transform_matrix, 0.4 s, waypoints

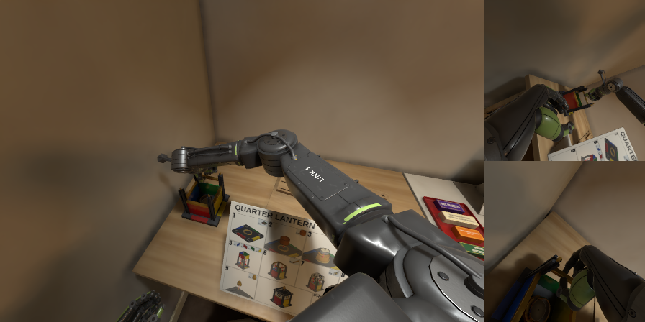R 626 -141 125, -1 -7 -100, 71 -70 4, 1, tips 17 34 106, 19 55 108, 7 45 63, -10 43 56, -22 42 51. L 273 100 151, 42 -90 8, -88 -39 26, 26, tips 15 -27 124, 21 -67 125, 4 -67 126, -12 -68 122, -27 -70 109. Base. Camera 96 -37 681, 67 -34 -66, -45 -89 0
right matrix: 0.700 0.714 -0.011 0.626 0.712 -0.699 -0.072 -0.141 -0.060 0.043 -0.997 0.125; gripper: 0.001; thumb: 0.017 0.034 0.106; index: 0.019 0.055 0.108; middle: 0.007 0.045 0.063; ring: -0.010 0.043 0.056; little: -0.022 0.042 0.051
left matrix: 0.203 -0.884 0.420 0.273 0.183 -0.387 -0.904 0.100 0.962 0.261 0.083 0.151; gripper: 0.026; thumb: 0.015 -0.027 0.124; index: 0.021 -0.067 0.125; middle: 0.004 -0.067 0.126; ring: -0.012 -0.068 0.122; little: -0.027 -0.070 0.109
base: 0.000 0.000 0.000

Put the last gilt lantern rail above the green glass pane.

right matrix: 0.700 0.714 -0.009 0.626 0.712 -0.698 -0.072 -0.140 -0.058 0.044 -0.997 0.092; gripper: 0.000; thumb: 0.018 0.039 0.105; index: 0.020 0.051 0.106; ring: -0.011 0.042 0.056; little: -0.021 0.041 0.052
left matrix: 0.202 -0.885 0.420 0.273 0.183 -0.387 -0.904 0.100 0.962 0.260 0.083 0.151; gripper: 0.025; index: 0.021 -0.067 0.126; ring: -0.012 -0.067 0.122
